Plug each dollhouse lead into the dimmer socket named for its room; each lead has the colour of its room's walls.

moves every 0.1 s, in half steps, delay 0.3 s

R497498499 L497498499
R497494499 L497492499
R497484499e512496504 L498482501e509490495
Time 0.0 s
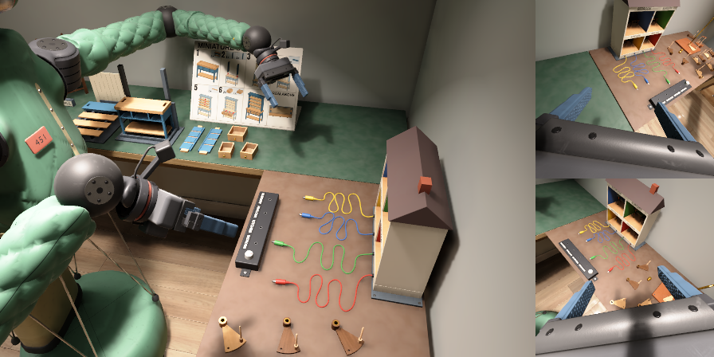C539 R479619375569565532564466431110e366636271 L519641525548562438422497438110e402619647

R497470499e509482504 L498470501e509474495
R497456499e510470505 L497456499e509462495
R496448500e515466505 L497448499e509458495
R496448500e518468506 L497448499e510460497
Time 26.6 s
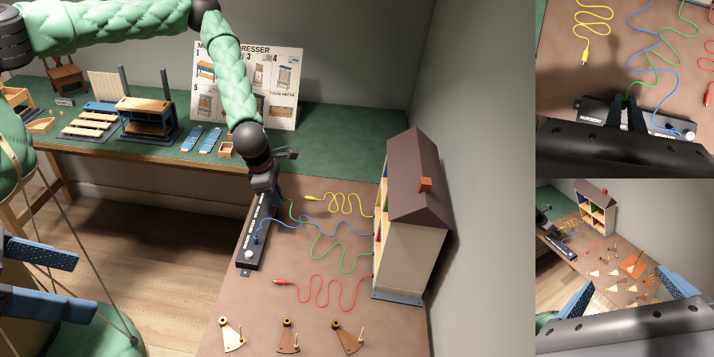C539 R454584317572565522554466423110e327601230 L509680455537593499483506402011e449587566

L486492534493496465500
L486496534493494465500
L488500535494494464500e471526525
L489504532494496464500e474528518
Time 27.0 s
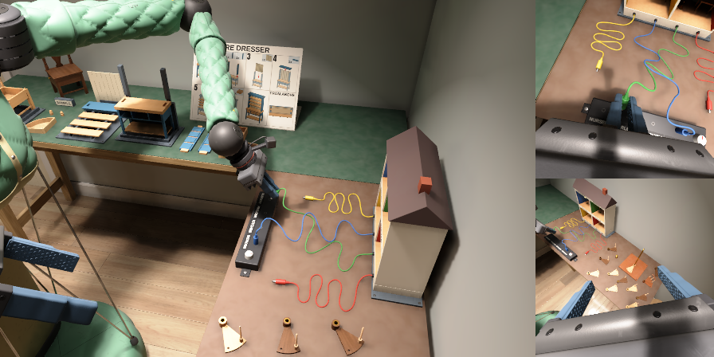C539 R454584317572565522554466423110e327601230 L507678461560580497487506401011e441590576

L488508531494496464500e474534516
L491514524494494464500e484540505
L493520516493494465500
L494518509495496468500
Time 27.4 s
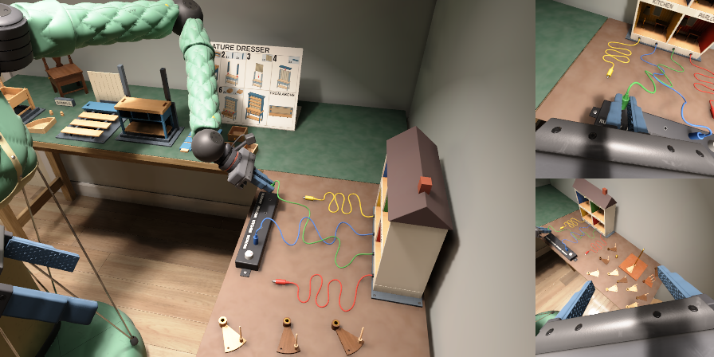C539 R454584317572565522554466423110e327601230 L504679468579561496492504400011e433595583

L496514505496498474500
L498510501497498483500
L498506501498498492500
L498502501
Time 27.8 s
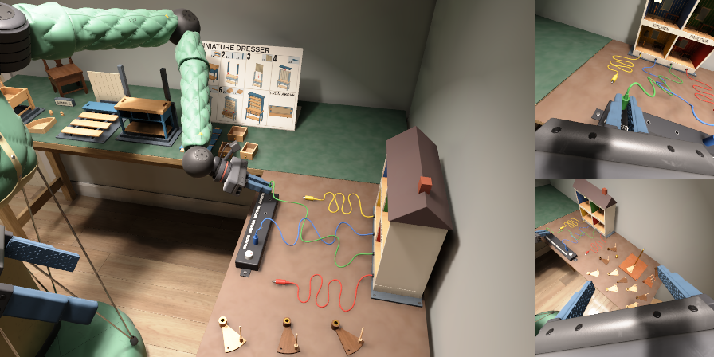C539 R454584317572565522554466423110e327601230 L503683471592540497496501400011e429604583

hold
hold
hold
L500502500
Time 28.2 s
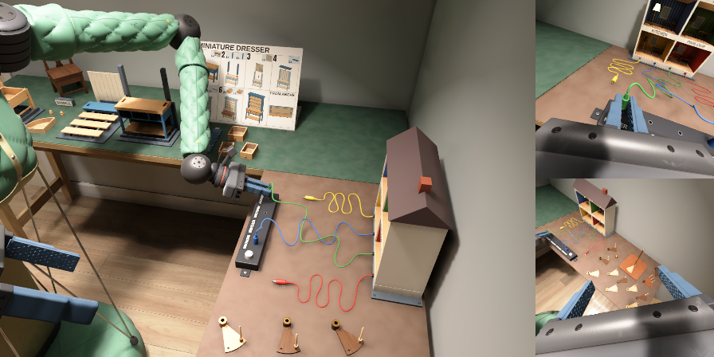C539 R454584317572565522554466423110e327601230 L503685471594535497497500400011e429607582

L500506500502502499500
L498506501
L498506501500500500500
L498506501
L498508501
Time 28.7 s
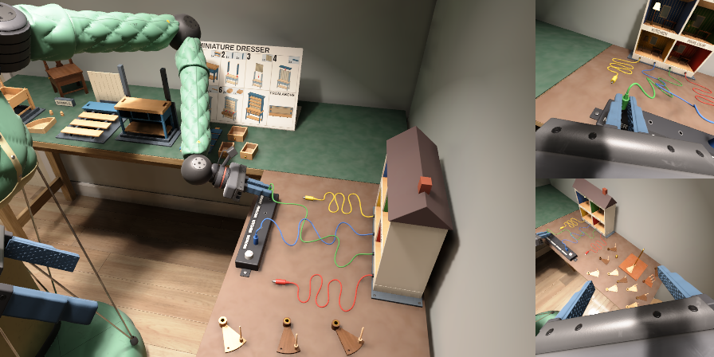C539 R454584317572565522554466423110e327601230 L503686471594535497497500400011e430608582

L497512502
L498516501
L498520501
L498524501
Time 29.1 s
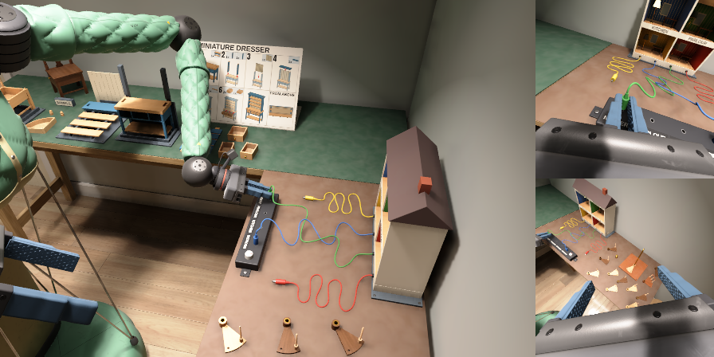C539 R454584317572565522554466423110e327601230 L503687471594534497497500400011e430609581

L499524503
L499522503
hold
hold
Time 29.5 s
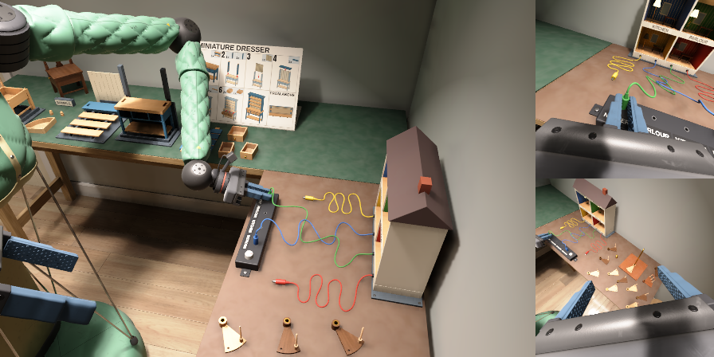C539 R454584317572565522554466423110e328601230 L503689471594533497497501400011e430610581

L499510503
L499502503e508490498
L498498501
L498494501
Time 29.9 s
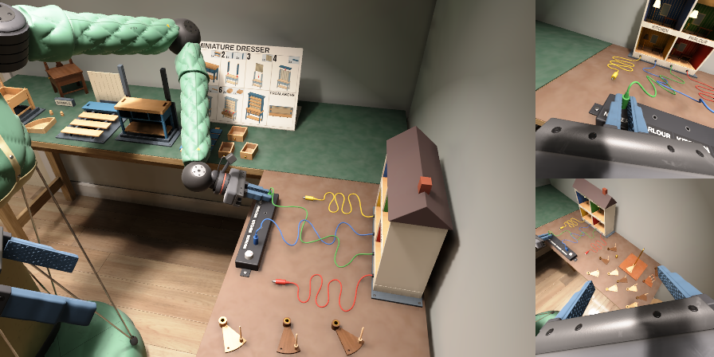C539 R454585316572565522554466423110e328602230 L503690471595532497497500400011e430611580

hold
hold
hold
hold
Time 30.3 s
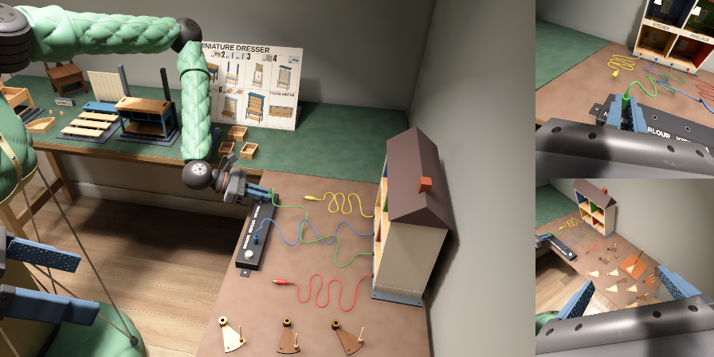C539 R454585317572565522554466423110e328602230 L503690471594534497497501400011e430609581

L498496501
hold
hold
hold
L498496501500500500519
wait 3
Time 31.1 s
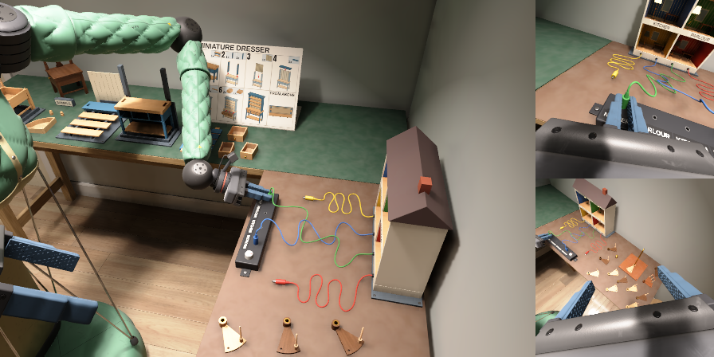C539 R454584317572565522554466423110e328601230 L503690471594535497497500400011e430609581

hold
L494496501
L488492503
L480484505500500504500
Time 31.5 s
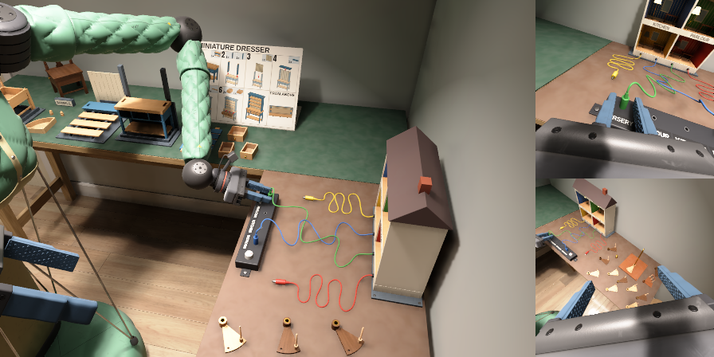C539 R454584317572565522554466423110e328601230 L503689471594535497497500400030e430609581

L474474504502502511500
L480466505502502520500
L487462506504502530500
L501462509506504536500
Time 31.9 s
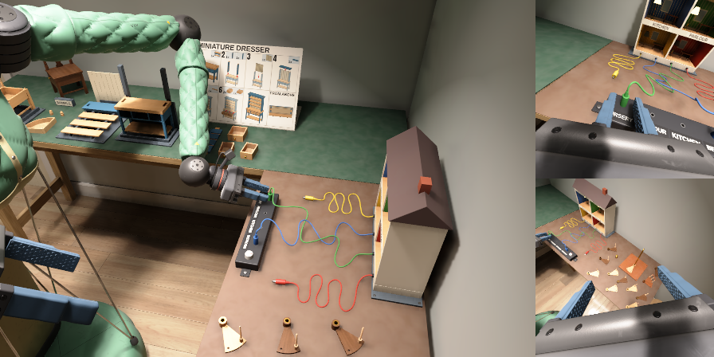C539 R454584317572565522554466423110e328601230 L500687471593537497496501400030e429608582

L514462508505504539500
L526468508504504537500
L535474507504504537500e519452493
L537480508504504537500e527452483
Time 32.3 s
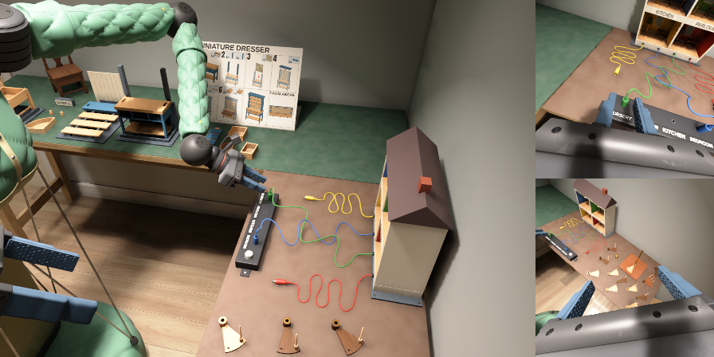C539 R454584317572565522554466423110e328601230 L499680473582557496494503400030e427599587

L537484508507504538500
L538488509507504538500
L538490509504504537500
L539492507504502537500
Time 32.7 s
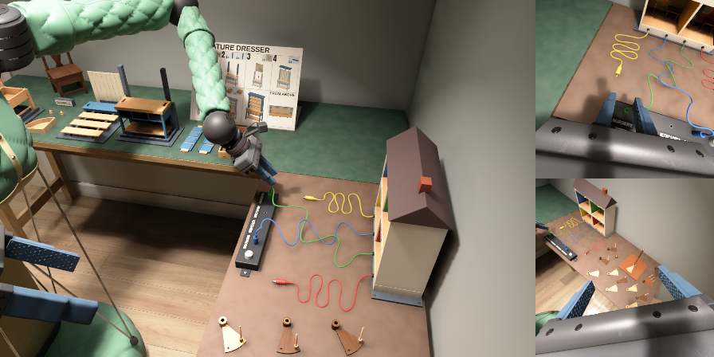C539 R454584317572565522554466423110e328601230 L507675474563578497490504401030e429589587

L540496508504502537500
L539502507506504536500
L539502507507504538500
L537506508507504538500
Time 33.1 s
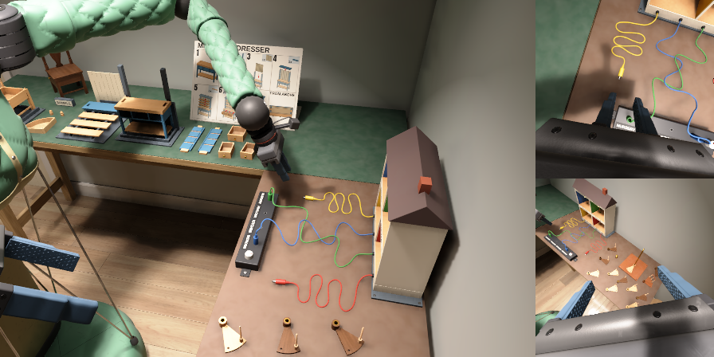C539 R454584317572565522554466423110e328601230 L516674476539592499486504401030e436582582

L537510508506504536500
L536516506504504537500
L533522504504504537500e558514425
L525526503506504536500
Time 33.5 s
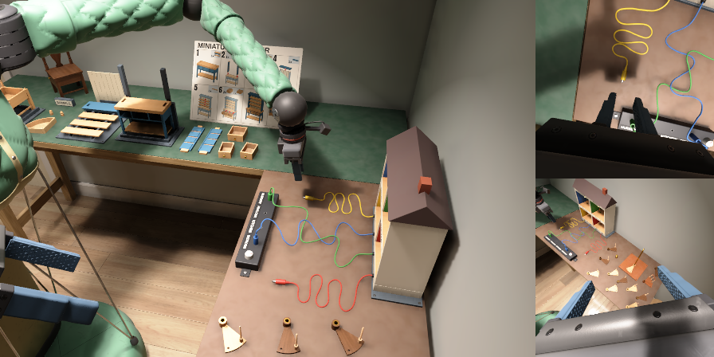C539 R454585317572565522554466423110e328601230 L525675477512599502481504402030e444580573

L520526502506504536500
L511524503505502532500
L508518502504502526500
L504512502503502517500
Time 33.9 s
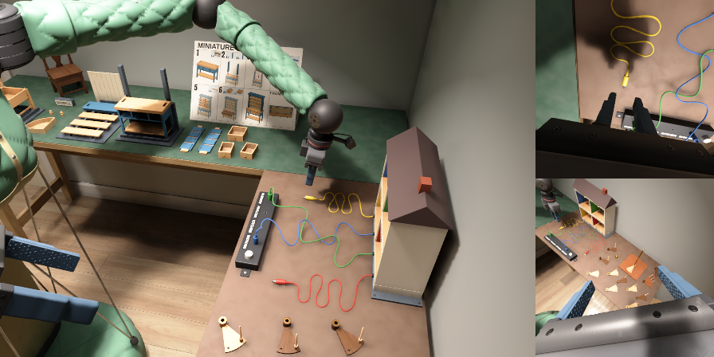C539 R454585317572565522554466423110e327600230 L532681478484599505478502403030e454582560

L501506502
L498502504501500502500
hold
hold
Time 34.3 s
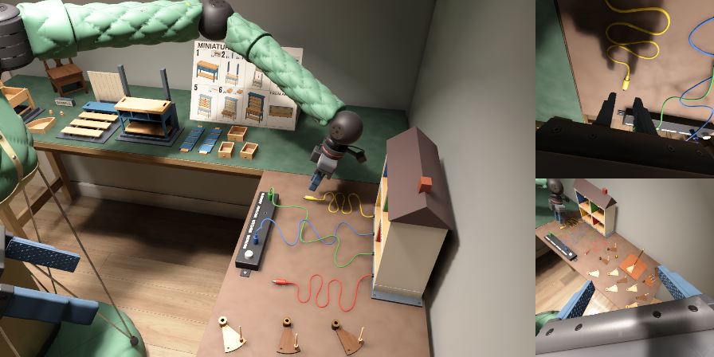C539 R454585317572565522554466423110e327600230 L534685477467594508476500403030e461586550

hold
L497516502
L495536503e507522481
L495550503500498500500e511528475
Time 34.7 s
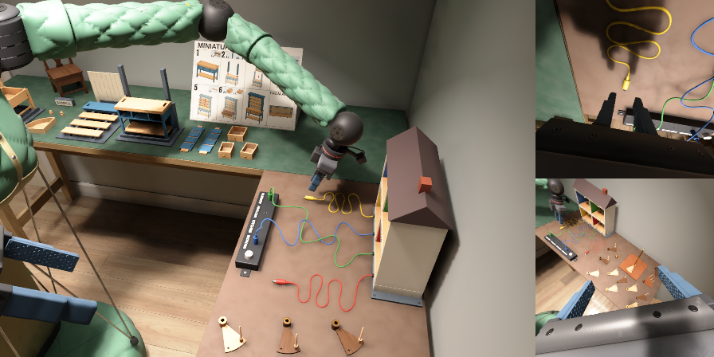C539 R454584317572565522554466423110e327600230 L534685477467594508476500403030e461587549

L497554502e511532472
L497542502
L497528502
L498508501
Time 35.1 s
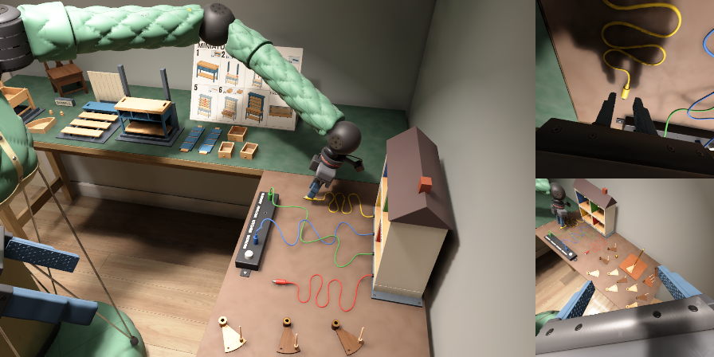C539 R454584317572565522554466423110e327601230 L533694478467594508477500403030e461590548

hold
L499500503499500498470
hold
hold
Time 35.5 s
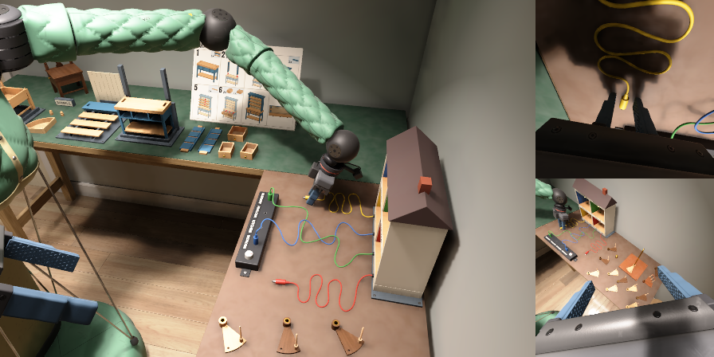C539 R454584317572565522554466423110e327601230 L533699478467594508477500403030e462593546

hold
hold
hold
hold
hold
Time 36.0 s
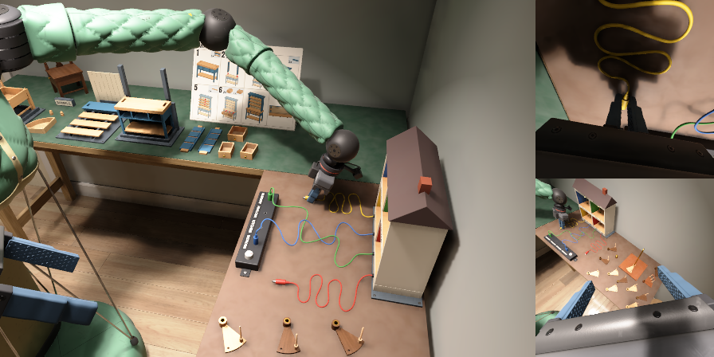C539 R454585317572565522554466423110e327601230 L533699478467594508477500403011e462593546

L497492502
L497484502499498498500
L496468500499498491500
L491456496498498480500
L487452489495498473500
L480454486495496465500e476470542
L477458481494496464500e480472536
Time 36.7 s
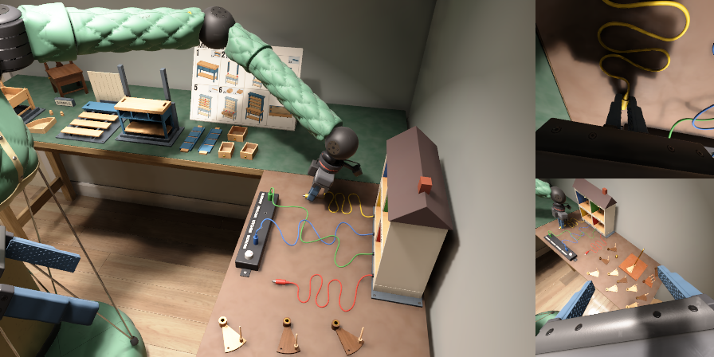C539 R454585317572565522554466423110e327601230 L533696477470595507478500403011e461591549

L472464477494496464500e478476534
L469472472495496465500e480490529
L467476469494496464500e481498526
L464480468494498464500e483500522
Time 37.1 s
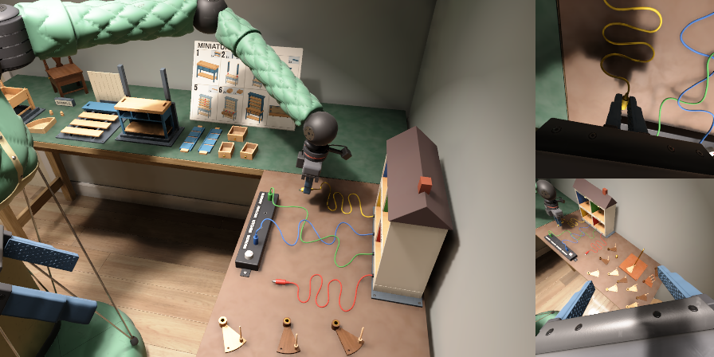C539 R454584317572565522554466423110e327601230 L529686474493600504480503402011e454584560

L463482469494498464500e488504514
L464484468494496464500e492506510
L464488468494496464500
L463492466494496464500
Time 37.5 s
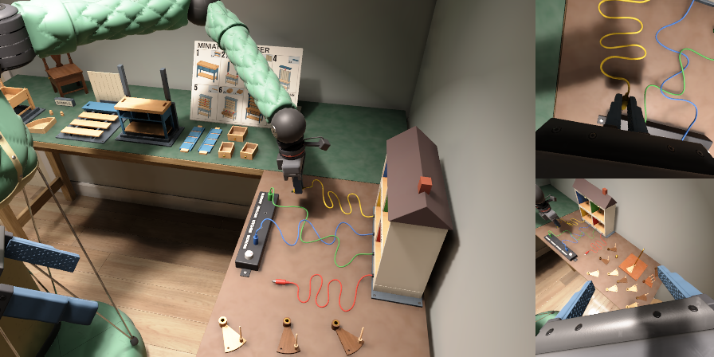C539 R454585317572565522554466423110e327601230 L523681467520598501484504401011e449581567

L463490466494498464500
L463494466494498464500
L463494466496496463500
L461496467496496463500
